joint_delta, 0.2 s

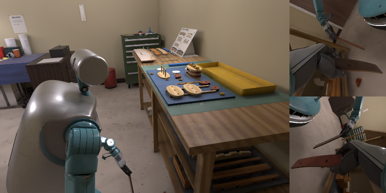R joints 8 24 -23 88 84 -35 -123, 396 -129 314, 42 19 -89, 2 98 22, 39, tips 15 21 124, 20 79 125, 4 70 125. L joints 6 23 -22 88 86 -34 -124, 397 130 315, 43 -18 -88, -7 97 -23, 37, tips 14 -19 124, 20 -78 125, 4 -65 123. Torso joints 14. Base. Camera 207 -735 1266, 33 85 -41, 92 -39 -5

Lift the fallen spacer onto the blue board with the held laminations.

R500499500499501500499485t505531490i500471492m500499500 L500499500498501500499485t504472492i499526493m500500500 B500500500
